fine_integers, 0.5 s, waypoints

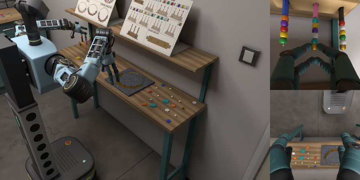R 249 -350 1072, 0 0 -100, 0 100 0, 112, tips 19 -66 131, 19 66 131, -19 66 131, -19 -66 131. L 631 483 972, 86 13 -49, -14 99 0, 8, tips 18 10 130, 19 -14 131, -19 -6 129, -19 6 128. Base. Camera -330 -1190 1706, 55 60 -58, 74 -67 1
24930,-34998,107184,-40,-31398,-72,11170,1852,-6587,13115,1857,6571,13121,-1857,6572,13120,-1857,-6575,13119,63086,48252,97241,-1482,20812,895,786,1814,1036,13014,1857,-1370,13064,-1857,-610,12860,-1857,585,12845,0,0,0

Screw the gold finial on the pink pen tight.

25074,-34986,107153,-39,-31385,-56,11170,1852,-6583,13117,1857,6567,13123,-1857,6567,13123,-1857,-6567,13123,63387,48430,97395,4843,20301,-2923,0,1833,248,12692,1857,-2,12498,-1857,135,12502,-1857,-141,12510,5,7,2
